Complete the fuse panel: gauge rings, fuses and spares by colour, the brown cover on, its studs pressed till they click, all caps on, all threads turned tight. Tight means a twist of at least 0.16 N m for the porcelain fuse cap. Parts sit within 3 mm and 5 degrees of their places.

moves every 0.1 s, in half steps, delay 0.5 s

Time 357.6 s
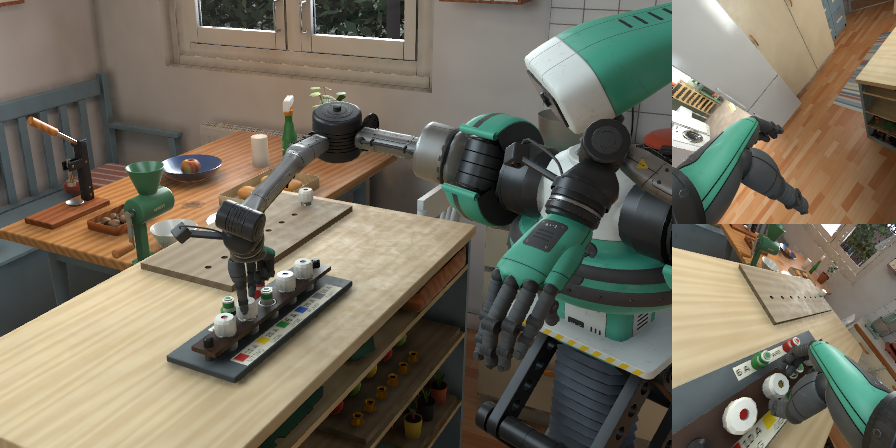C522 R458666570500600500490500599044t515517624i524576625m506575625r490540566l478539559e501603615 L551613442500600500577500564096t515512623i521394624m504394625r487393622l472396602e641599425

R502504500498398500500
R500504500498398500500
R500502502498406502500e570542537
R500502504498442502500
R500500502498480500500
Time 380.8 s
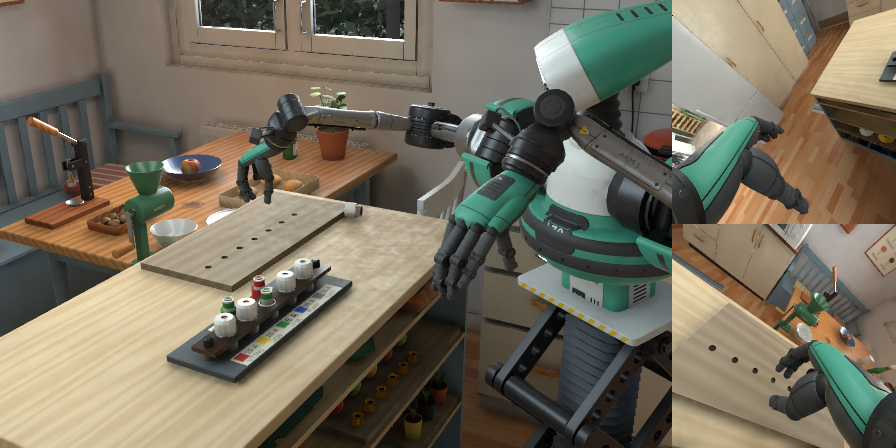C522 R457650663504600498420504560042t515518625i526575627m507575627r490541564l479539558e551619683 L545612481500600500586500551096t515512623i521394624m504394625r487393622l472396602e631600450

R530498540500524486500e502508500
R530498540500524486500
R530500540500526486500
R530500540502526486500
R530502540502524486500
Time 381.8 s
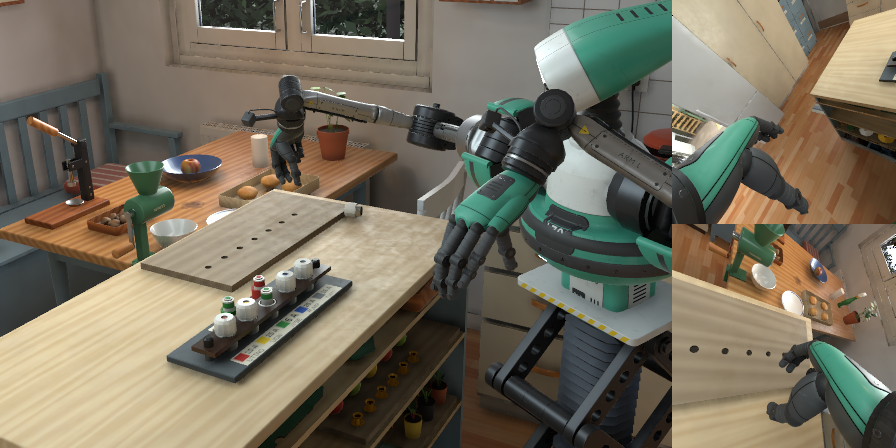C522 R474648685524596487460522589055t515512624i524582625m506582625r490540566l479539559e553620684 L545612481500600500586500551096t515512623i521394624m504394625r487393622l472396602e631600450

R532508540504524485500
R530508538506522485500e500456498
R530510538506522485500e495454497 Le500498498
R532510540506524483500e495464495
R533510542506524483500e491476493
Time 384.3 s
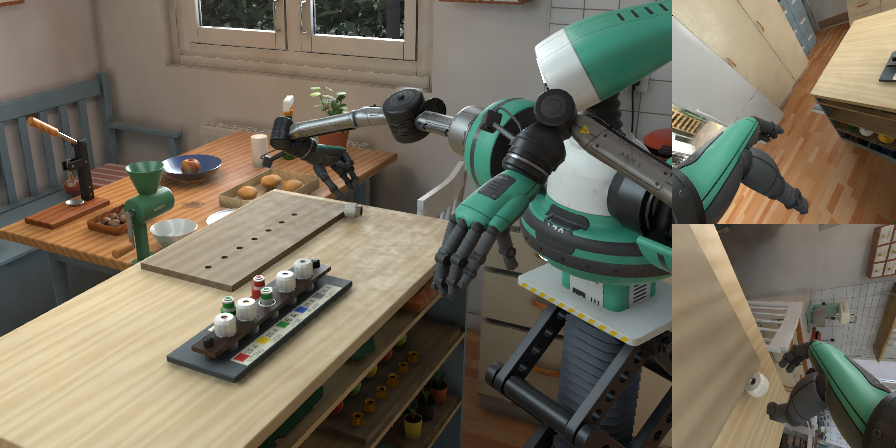C522 R505668721557577469548500588055t515512624i524582625m506582625r490540566l479539559e540611677 L545612481500600500586500551096t515512623i521394624m504394625r487393622l472396602e631600450

R509530495500502500500
R508524497
R506518497
R508524497
R510532497
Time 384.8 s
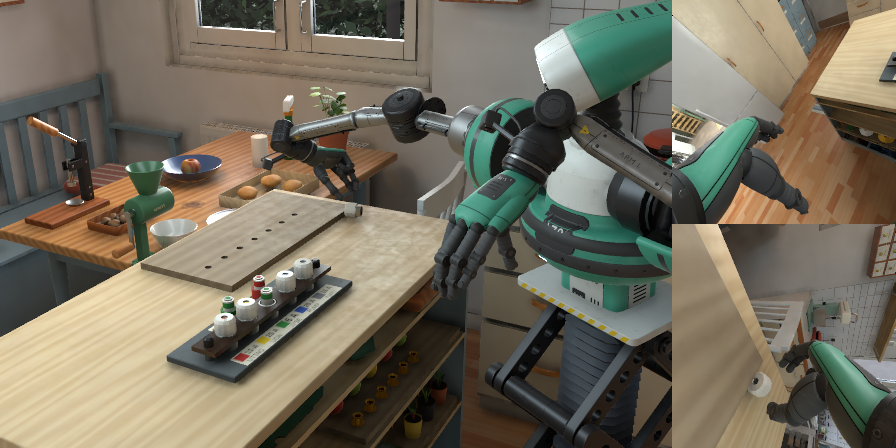C522 R505671720557577469548500588055t515512624i524582625m506582625r490540566l479539559e540611677 L545612481500600500586500551096t515512623i521394624m504394625r487393622l472396602e631600450

R506522497
R502508498
R500500500
hold
hold
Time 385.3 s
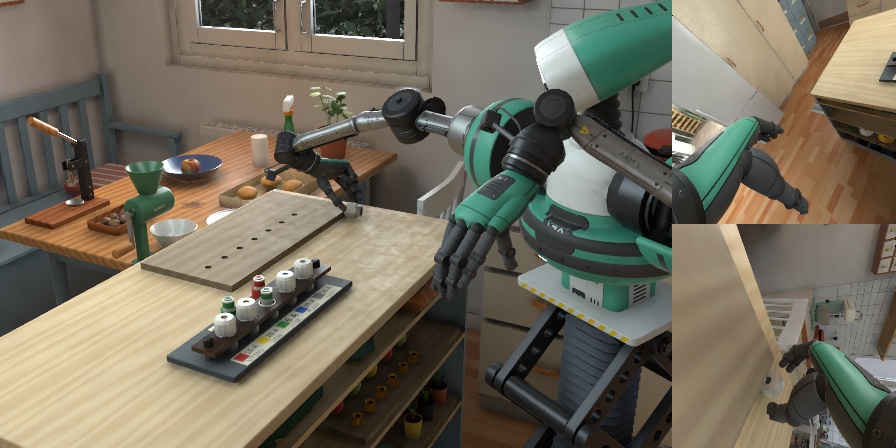C522 R507678719556577469549500587055t515512624i524582625m506582625r490540566l479539559e540612677 L545612481500600500586500551096t515512623i521394624m504394625r487393622l472396602e631600450

Rt500503500i500497500m500497500
Rt500506500i500495500m500495500
Ri500495500m500495500
Rt500504500i500495500m500495500
Rt500504500i500495500m500495500
Ri500495500m500495500
Rt500504500i500495500m500495500
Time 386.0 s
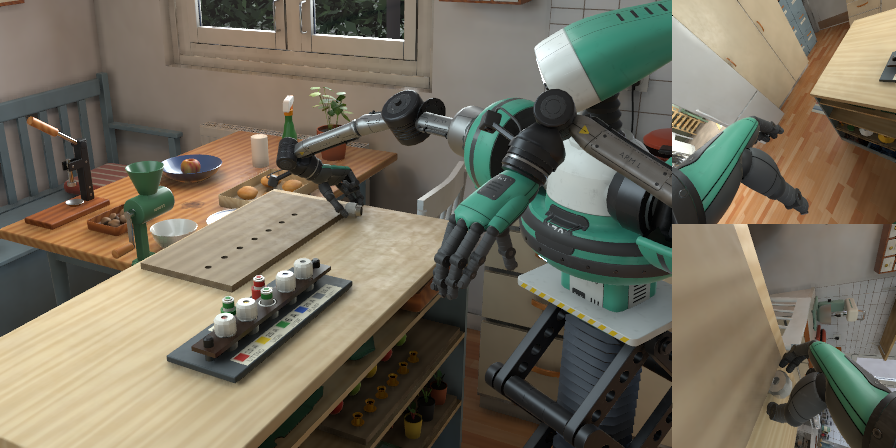C522 R508681719556577469549500587052t515513624i524580625m506580625r490540566l479539559e540613677 L545612481500600500586500551096t515512623i521394624m504394625r487393622l472396602e631600450

Rt500504500i500495500m500495500
Rt500499500i500495500m500499500
Ri500495500
Rt500505500i500499500m500497499
Rt500512498i499498499m500494498r500501498l500501498
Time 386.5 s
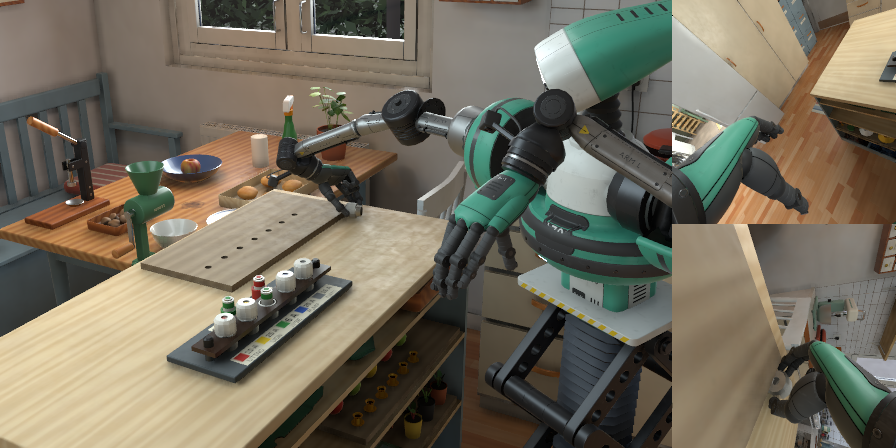C522 R508681719556577469549500587039t515519624i524573625m506573625r490540566l479539559e540613677 L545612481500600500586500551096t515512623i521394624m504394625r487393622l472396602e631600450

Rt501517497i499496499m500492498r500500497l501500497
Ri499494499r500500497l501500497
Rt501515497i499493498m499491497r500500497l501500497
Rr500500497
Rr500500497l500500498
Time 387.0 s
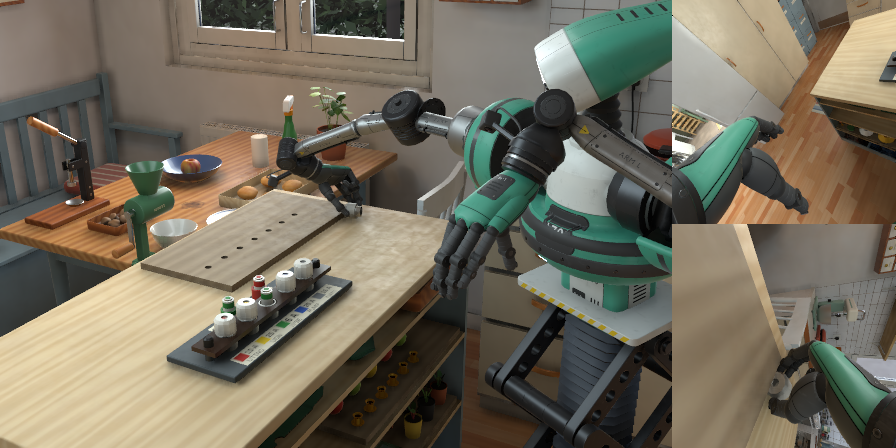C522 R508681719556577469549500587036t515518624i524568626m506570626r490540566l479539559e540613677 L545612481500600500586500551096t515512623i521394624m504394625r487393622l472396602e631600450

Rm500492498r500500497l500500498
hold
Rr500501497l500501498
R502494498
R504488497
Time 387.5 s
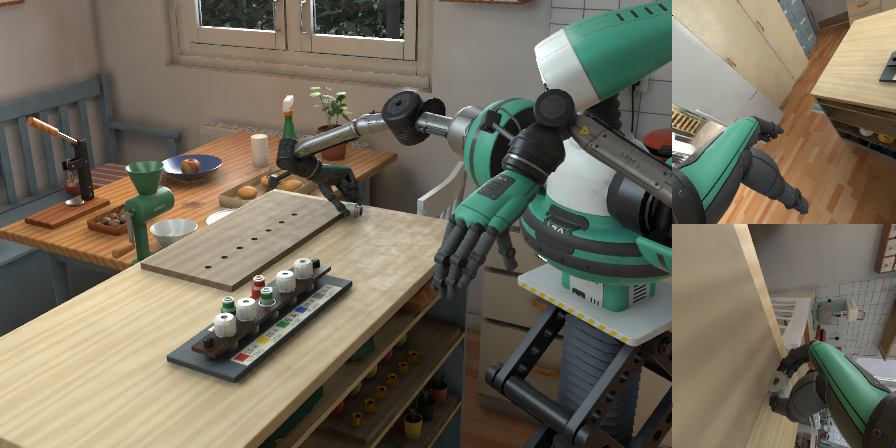C522 R508681719556577469549500587033t516521624i523568625m506569625r490540561l479539555e540613677 L545612481500600500586500551096t515512623i521394624m504394625r487393622l472396602e631600450

R504484499t500515497r499501499l500501499
R500480500
R498472500
R500462500r500502499l500501499
R500454498498500502500
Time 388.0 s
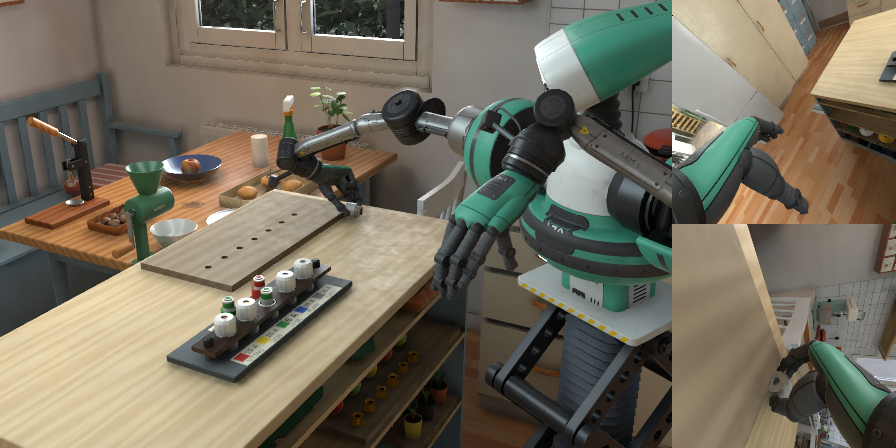C522 R508680719556577469549500587033t516521624i523568625m506569626r490541557l479540552e540612677 L545612481500600500586500551096t515512623i521394624m504394625r487393622l472396602e631600450

R495450493499500508500
R485458480503498518500
R475470465506496527500
R471478458507498531500
R469484458507498531500
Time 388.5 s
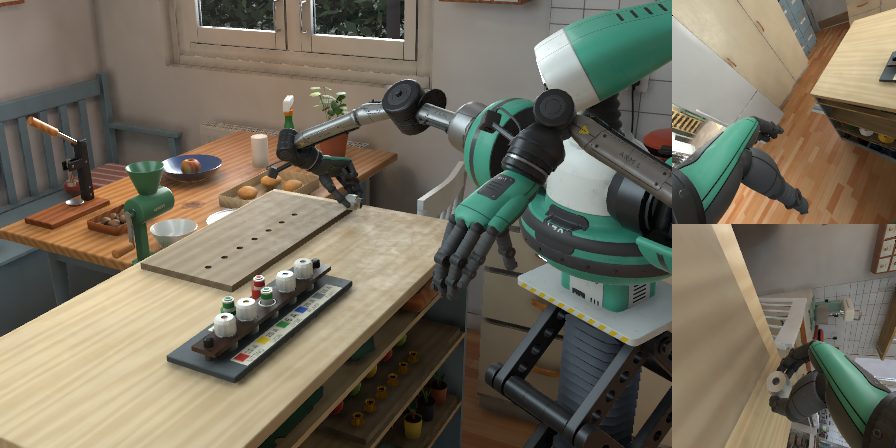C522 R508674719556577469549500587033t516521624i523568625m506569626r490542556l478541551e541606677 L545612481500600500586500551096t515512623i521394624m504394625r487393622l472396602e631600450

R467490458507498531500
R467492456507498531500
R467492456507496533500
R469492456507496533500
R469494456507498531500
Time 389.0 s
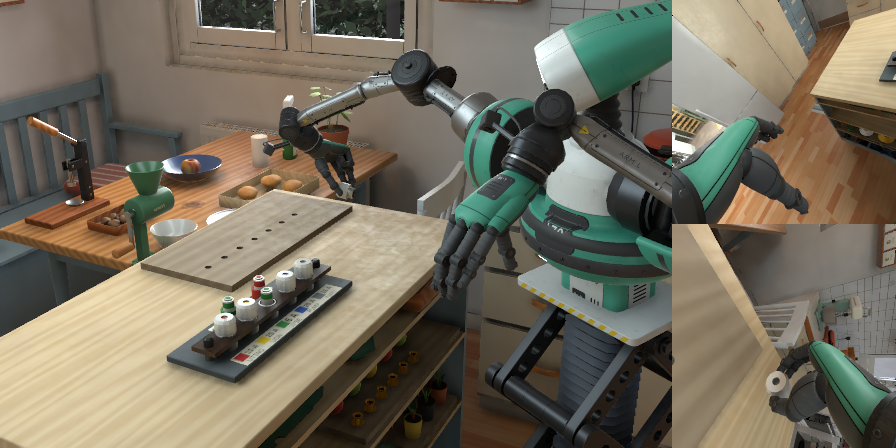C522 R502664711539588474546506589033t515521624i523568625m506569626r490543556l478542551e547586676 L545612481500600500586500551096t515512623i521394624m504394625r487393622l472396602e631600450

R467496456507498531500
R467498456507498531500
R469498456509498531500
R469498456509498533500
R469500456509498533500
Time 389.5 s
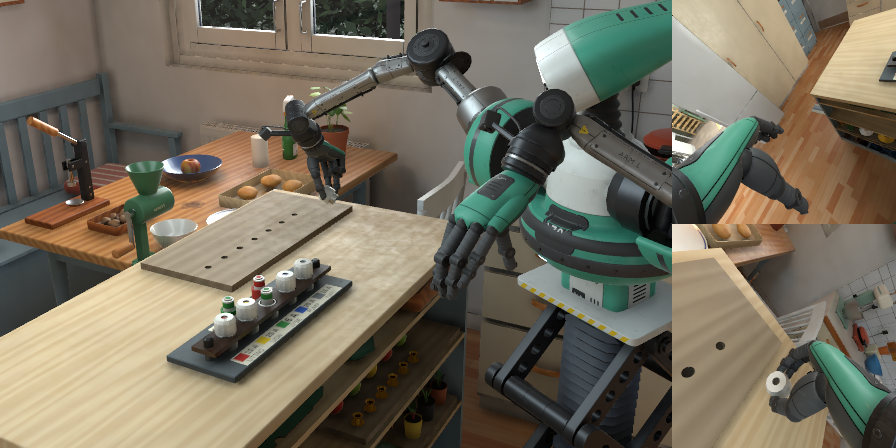C522 R493663701514597481541512591033t515521624i523568625m506569626r490543556l478542551e553579676 L545612481500600500586500551096t515512623i521394624m504394625r487393622l472396602e631600450

R467502456509500531500
R467504456509500531500
R469504456511498531500
R469504456511498531500
R469508456511500531500
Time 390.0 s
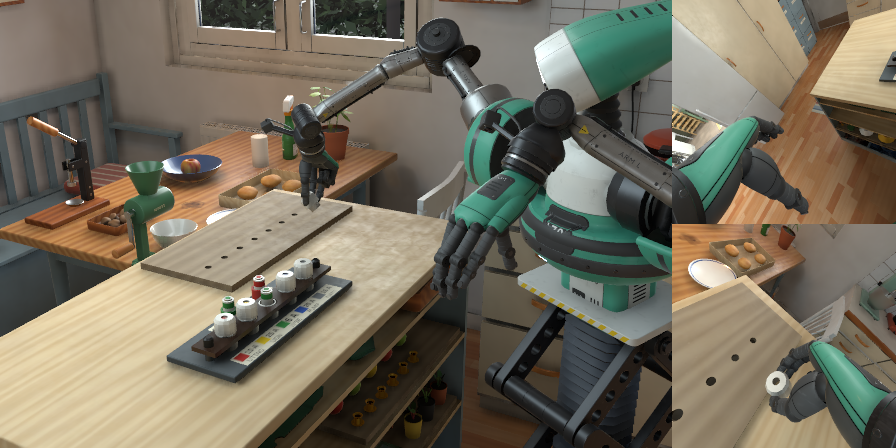C522 R483663689485598489535516592033t515521624i523568625m506569626r490543556l478542551e557574674 L545612481500600500586500551096t515512623i521394624m504394625r487393622l472396602e631600450

R467508456511500531500
R467510456509500533500
R469514456509502533500t499515497i500494499m500492497
R469518458511502531500
R472522464510500529500
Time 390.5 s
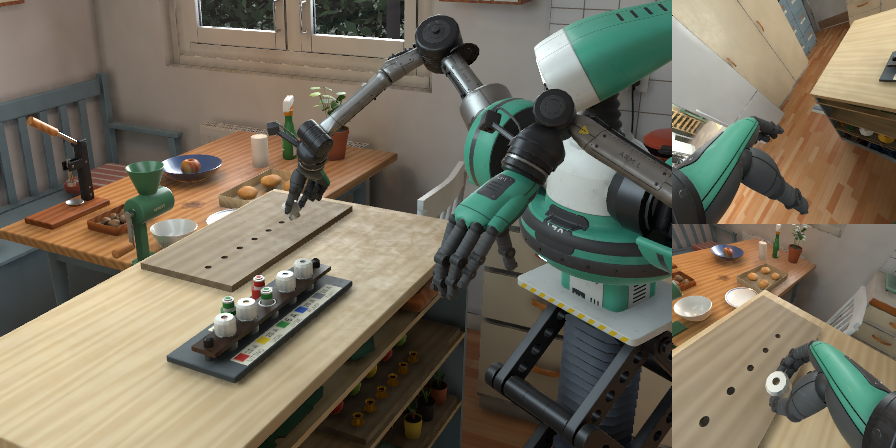C522 R473663677457590498529516594033t515521624i523568625m506569626r490543556l478542551e555572673 L545612481500600500586500551096t515512623i521394624m504394625r487393622l472396602e631600450

R484528476507500521500
R495530491504500514500
R500524498501500506500
R502516500
hold
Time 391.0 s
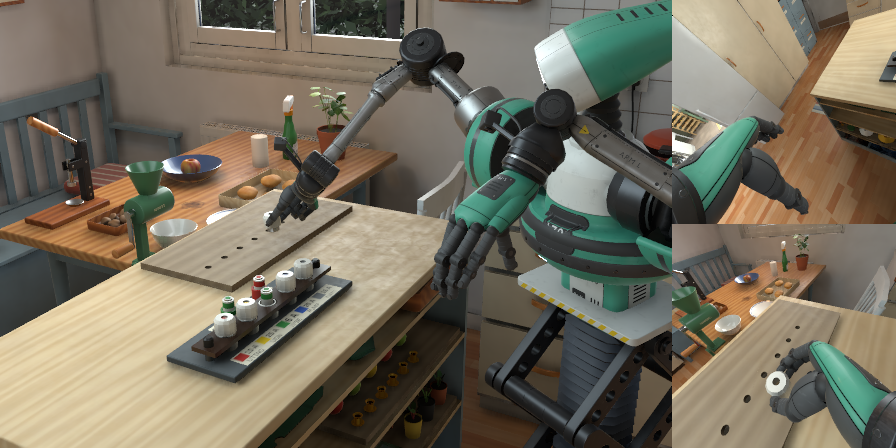C522 R463666666432573507526514596033t514521624i524568625m506569626r490543556l478542550e547580673 L545612481500600500586500551096t515512623i521394624m504394625r487393622l472396602e631600450

R500502500
Rt502515497
hold
hold
R500504500496500499500
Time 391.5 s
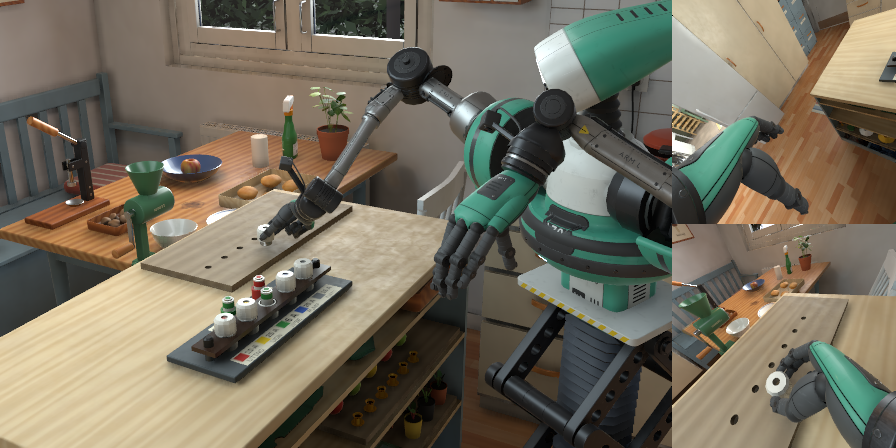C522 R460672663425565510524514596032t514521624i524568625m506569626r490543556l478542550e542589674 L545612481500600500586500551096t515512623i521394624m504394625r487393622l472396602e631600450

R500510500493500495500
R500512502
R500512500498500498500
hold
hold
